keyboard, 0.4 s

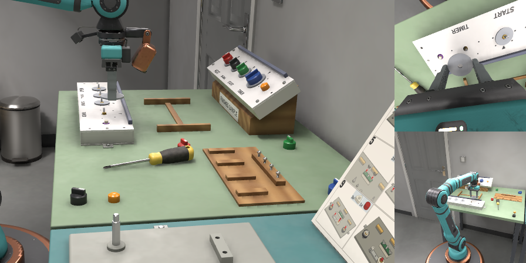R -196 347 1349, 1 100 -1, -13 1 99, 57. Base. Camera 448, 1 31 95, 100 -4 0

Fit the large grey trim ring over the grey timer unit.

> a14 f11 w10 x10
